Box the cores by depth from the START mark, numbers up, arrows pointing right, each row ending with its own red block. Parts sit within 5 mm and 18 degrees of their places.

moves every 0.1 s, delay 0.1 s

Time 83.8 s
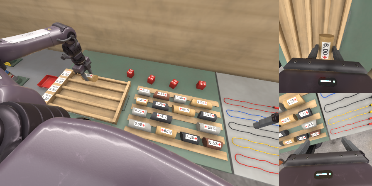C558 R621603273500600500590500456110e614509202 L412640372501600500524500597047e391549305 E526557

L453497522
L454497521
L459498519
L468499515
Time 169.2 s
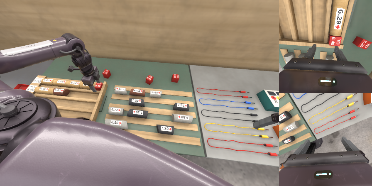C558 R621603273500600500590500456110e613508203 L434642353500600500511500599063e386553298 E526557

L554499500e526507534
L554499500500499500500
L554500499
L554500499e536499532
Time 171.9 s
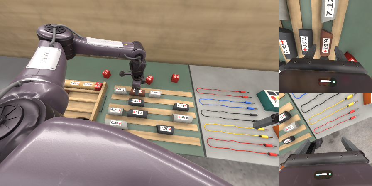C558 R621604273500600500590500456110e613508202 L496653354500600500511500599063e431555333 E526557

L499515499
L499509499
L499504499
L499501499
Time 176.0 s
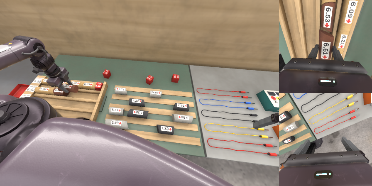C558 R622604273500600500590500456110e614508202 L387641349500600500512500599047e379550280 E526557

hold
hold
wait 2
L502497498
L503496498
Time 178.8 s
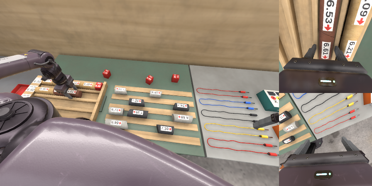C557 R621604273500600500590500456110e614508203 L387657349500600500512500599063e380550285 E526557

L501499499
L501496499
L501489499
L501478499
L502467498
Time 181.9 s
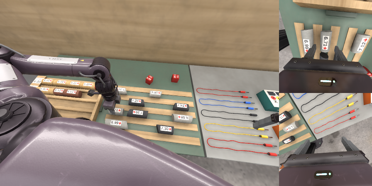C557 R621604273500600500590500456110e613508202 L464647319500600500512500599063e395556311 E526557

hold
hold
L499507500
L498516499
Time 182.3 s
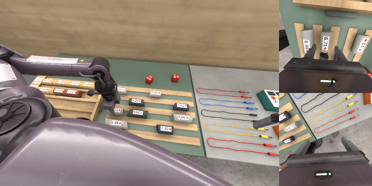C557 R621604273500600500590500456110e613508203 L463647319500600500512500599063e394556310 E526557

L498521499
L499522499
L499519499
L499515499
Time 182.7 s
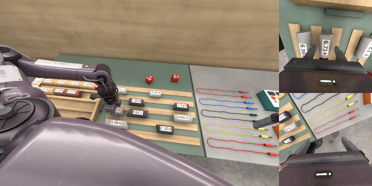C558 R621604273500600500590500456110e613508202 L463657319500600500512500599063e395558311 E526557

L500510499
L500505499
hold
hold
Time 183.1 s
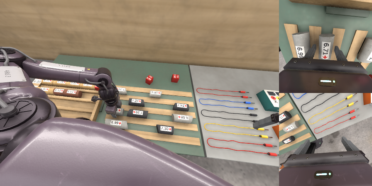C557 R621604273500600500590500456110e613508202 L463661319500600500512500599063e396560312 E526557

hold
L500499500500499500467
hold
hold
hold
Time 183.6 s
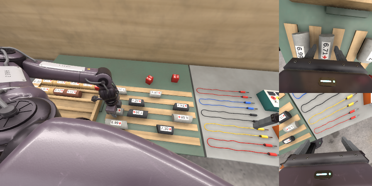C557 R621604273500600500590500456110e613508202 L463660319500600500511500599054e396560312 E526557

hold
hold
L500496499
L500490499
L499476499
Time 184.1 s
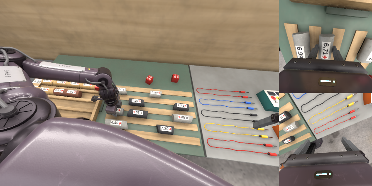C558 R621604273500600500590500456110e613508202 L463660319500600500511500599047e396560312 E526557

L499460499
L495454502
L488462506
L477476511
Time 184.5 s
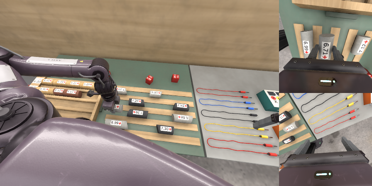C558 R621604273500600500590500456110e613508202 L462646319500600500511500599047e393556308 E526557

L466490517
L458497522
L454499525
L452499525e486497473
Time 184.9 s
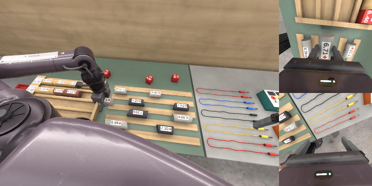C558 R621604273500600500590500456110e613508202 L448640326500600500511501599047e385552297 E526557

L452499525e490499477
Re500501502 L453498525e493500482
L453498524
L459499521
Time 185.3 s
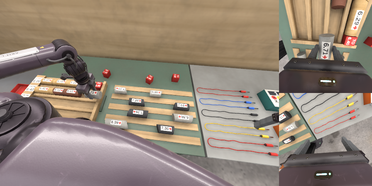C558 R621603273500600500590500456110e613508202 L427639338500600499511501599047e380550286 E526557

L467501517
L478501512501500500500
L488500506
L495499501
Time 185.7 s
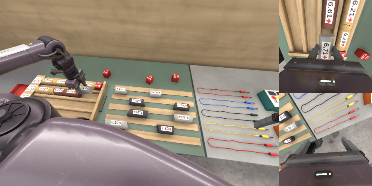C558 R621603273500600500590500456110e614508202 L412640346500600500511500599047e380550284 E526557

hold
hold
hold
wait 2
L502498498
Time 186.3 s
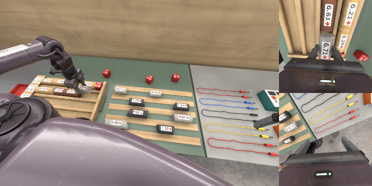C558 R621603273500600500590500456110e614508202 L411641347500600500511500599047e380550284 E526557

hold
hold
hold
L501503499
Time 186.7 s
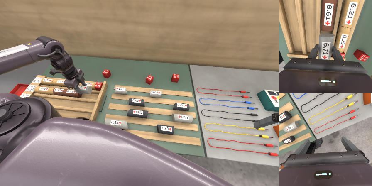C558 R621603273500600500590500456110e614508202 L411641347500600500511500599047e380550284 E526557

L501510499
L500516499
L500518499
L500518499
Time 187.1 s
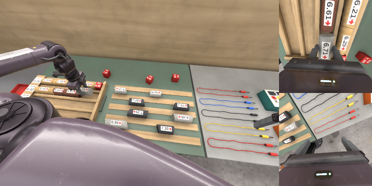C558 R621603273500600500590500456110e614508202 L411647347500600500511500599047e380550285 E526557

L500516499
L499512499
L498508499
L498505499
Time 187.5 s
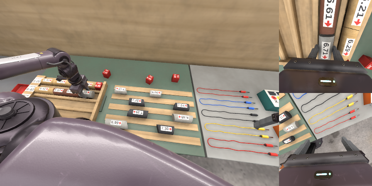C558 R621603273500600500590500456110e614508202 L411654347500600500511500599047e381550288 E526557

L499502498
L500500499
hold
hold
L500499499500501500500
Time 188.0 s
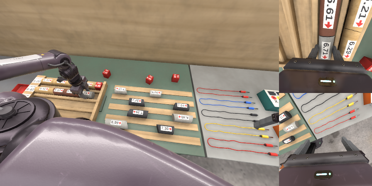C557 R621603273500600500590500456110e613508202 L410656347500600500511500599047e381551289 E526557

hold
hold
L500500499500500500516
hold
hold
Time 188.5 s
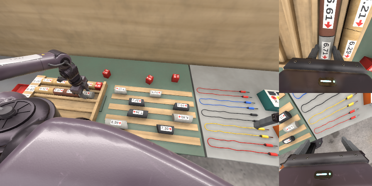C557 R621603273500600500590500456110e613508202 L410656347500600500511500599047e381551289 E526557

hold
hold
hold
L500495498
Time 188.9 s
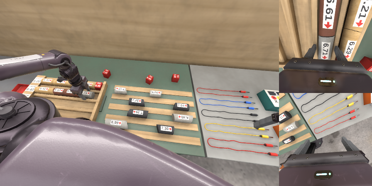C558 R621603273500600500590500456110e614508202 L410656347500600500511500599063e381551289 E526557

L500489499
L501479500
L502468499
L506468500500501500500
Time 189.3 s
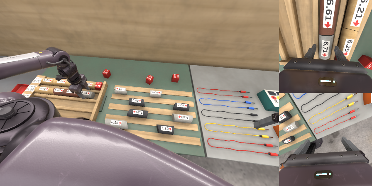C558 R621603273500600500590500456110e614508202 L410651347500600500511500599063e381550287 E526557

L514479503500502500500
L525490507500503500500
L536496512500505500500
L543499514500506500500
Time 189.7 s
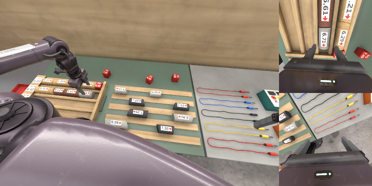C557 R621603274500600500590500456110e614508203 L417642349500600500514500599063e381550289 E526557

L547499514500506500500e519506536
L549499514500506500500e523503538
L549499514500507500500e527502539
L549499515500507500500
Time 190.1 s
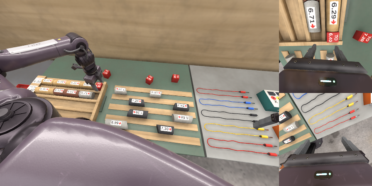C558 R621604273500600500590500456110e614508202 L437643356500600500523500597063e389554304 E526557

L549499515500507500500
L550499515501507499500
L550500515501506499500e539495532
L549500514500506500500e544487530
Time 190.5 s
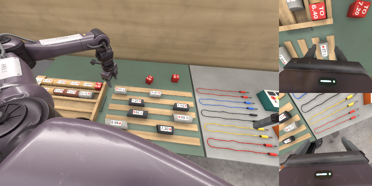C558 R621604273500600500590500456110e613508202 L459642363500600500534500594063e403555319 E526557

Re500499503 L548498515500507500500e548483528
L548498515500507500500e550482523
L548498516501507500500e551489519
L549499516501507500500
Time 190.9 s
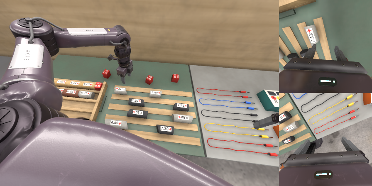C558 R621603273500600500590500456110e613508202 L480642370500600499543501590063e423547330 E526557

L549500515500507500500
L547502514500506499500
L546503514501506499500
L540505512501506500500
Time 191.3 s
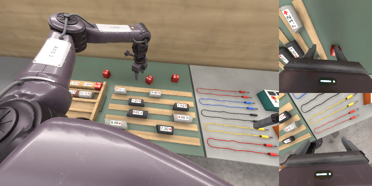C558 R621604273500600500590500456110e613508202 L502642377500600499552501585063e446548335 E526557

L532506509500505500500
L521504506
L509502503501501499500
L502500501501501499500
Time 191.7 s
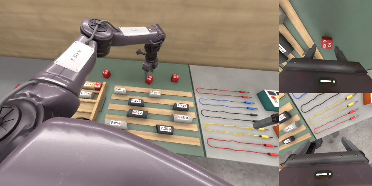C558 R621604273500600500590500456110e612508202 L517645382500600499558501581063e464551334 E526557

L499500500
hold
hold
hold
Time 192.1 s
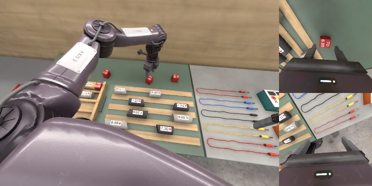C558 R621604273500600500590500456110e613508202 L518645382500600500559500581063e466552334 E526557

hold
hold
L496499499
hold
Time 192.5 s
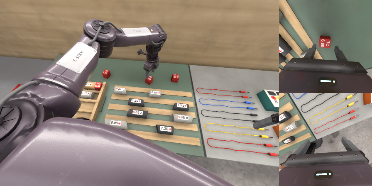C558 R621604273500600500590500456110e613508202 L518645382500600500559500581063e466552334 E526557

L497499499
hold
hold
L499508498
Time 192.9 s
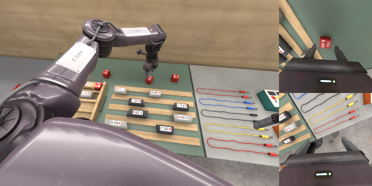C558 R621604273500600500590500456110e613508202 L517645382500600500559500581063e465552334 E526557

L499516497500501500500
L498522497
L498523498
L499520498
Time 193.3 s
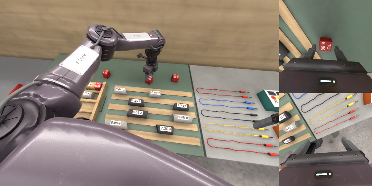C558 R621604273500600500590500456110e613508202 L517653382500600500559500580063e466555334 E526557

L499515499
L498509499
L498504499
L498502499
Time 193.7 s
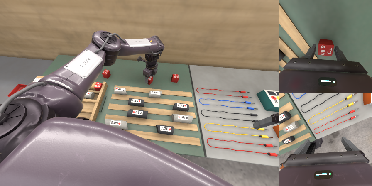C558 R621604273500600500590500456110e613508202 L517659382500600500559500580063e469560333 E526557

hold
hold
hold
L499498499500500500467
hold
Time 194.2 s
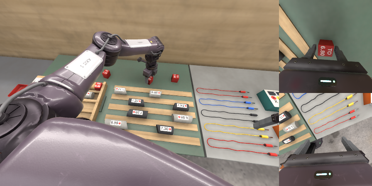C558 R621604273500600500590500456110e613508202 L517659382500600500559500580063e469560333 E526557

L498499498
hold
hold
hold
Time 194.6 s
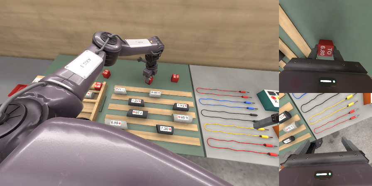C558 R621604273500600500590500456110e613508202 L517659382500600500559500580047e469560333 E526557

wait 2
L499496499
L499491499
L498479499
L497464498
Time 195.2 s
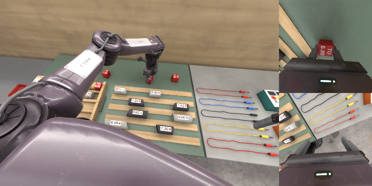C558 R621604273500600500590500456110e613508202 L518658382500600500560500580046e469559333 E526557

L494457497500499500500e489474503
L489462494e485476503
L479474491500497500500e475483503
L469488487500495500500
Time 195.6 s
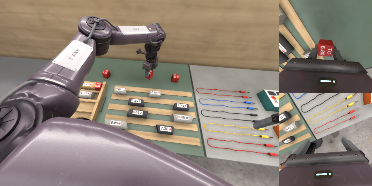C558 R621604273500600500590500456110e613508202 L515642381500600500559500581046e461549335 E526557

L460497484499494500500e457494501
L454499482499493500500e454491497
L451499480500492500500e451493493
L451499479500492500500e451497490
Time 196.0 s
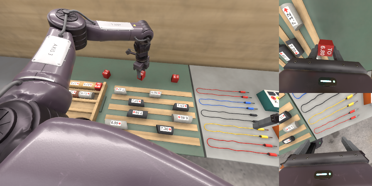C558 R621604273500600500590500456110e613508201 L500639375500600500551500586046e442544335 E526557

L451500479499492500500
L452500480499492500500
L452500480500492500500
L452499480500492500500
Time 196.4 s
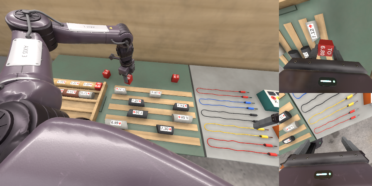C558 R621604273500600500590500456110e613508202 L478639366500600500540500592046e419544329 E526557

L451499480500492500500
L452499480500493500500
L452499479499493501500
L452500479499492501500
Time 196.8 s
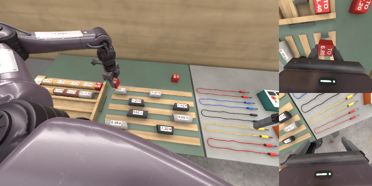C558 R621604273500600500590500456110e613508202 L457639357501600501529499596046e400547316 E526557

L454500481500492500500
L455499481500493500500
L460500483500494500500
L469502486500495500500
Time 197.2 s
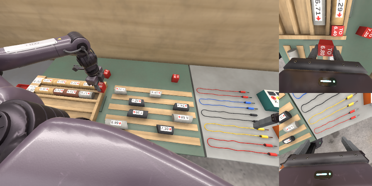C558 R621604273500600500590500456110e613508202 L437639349500600500517500598046e386552299 E526557

L479503490500496501500
L489502495
L496500498
hold
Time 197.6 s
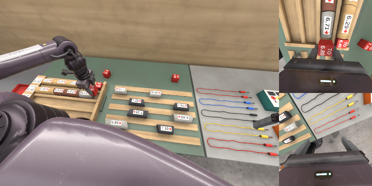C557 R621604273500600500590500456110e614508203 L427640345500600500512500599046e382554290 E526557

hold
hold
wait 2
L501500499
hold
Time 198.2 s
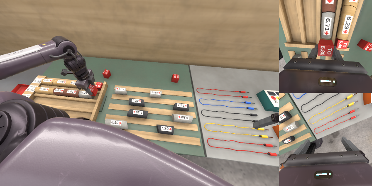C557 R621604273500600500590500456110e614508202 L426640345500600500512500599046e382554290 E526557

L501499499
hold
hold
L500505499
L500511500
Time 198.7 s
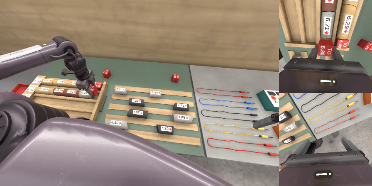C558 R621604273500600500590500456110e614508202 L427640345500600500512500599046e382554290 E526557

L499517499
L500520499
L500519499
L500517499
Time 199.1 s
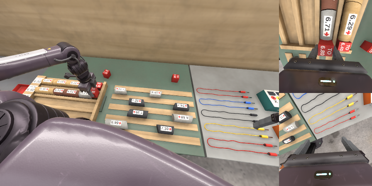C558 R621604273500600500590500456110e614508202 L427648345500600500512500599046e383554292 E526557

L500514499
L500510499
L500506498
L500503499
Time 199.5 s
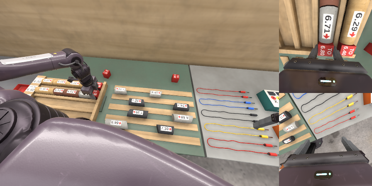C558 R621604273500600500590500456110e614508202 L427654345500600500512500599046e384553294 E526557

L500502499
hold
hold
L500499499500500500517
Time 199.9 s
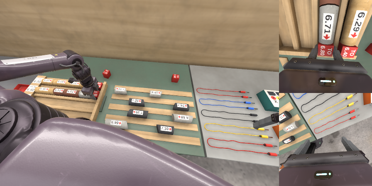C558 R621604273500600500590500456110e614508202 L427656345500600500512500599046e384553294 E526557

hold
hold
hold
hold
hold
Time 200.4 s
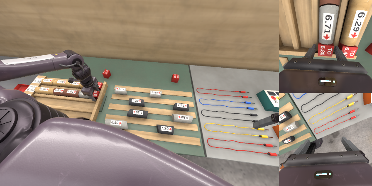C558 R621604273500600500590500456110e614508202 L427656345500600500512500599063e384553295 E526557

L500498499
L500492499
L500484499
L502473499
L505466499
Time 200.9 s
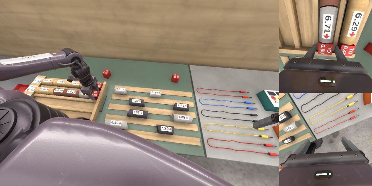C558 R621604273500600500590500456110e614508202 L427652345500600500512500599063e383553293 E526557

L515475499
L526489500
L539497502
L549499502
